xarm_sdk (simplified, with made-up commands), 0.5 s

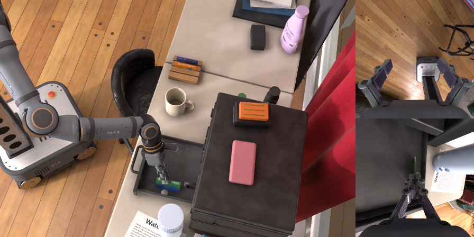R 339 -733 73, -3 -54 -84, -63 -64 44, 1. L 641 216 130, 0 0 -100, 0 -100 0, 106. Camera 122 -1111 1499, 24 35 -91, 85 -52 2
right.set_servo_cartesian([339.4, -732.9, 73.2, 152.6, -18.7, -35.2])
right.set_gripper_position(9)
left.set_servo_cartesian([640.8, 216.1, 129.5, -179.9, 0.1, 0.0])
left.set_gripper_position(850)

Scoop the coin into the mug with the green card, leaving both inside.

right.set_servo_cartesian([341.2, -731.2, 73.4, 143.8, -16.9, -32.4])
right.set_gripper_position(0)
left.set_servo_cartesian([640.7, 215.8, 129.6, -180.0, 0.1, 0.0])
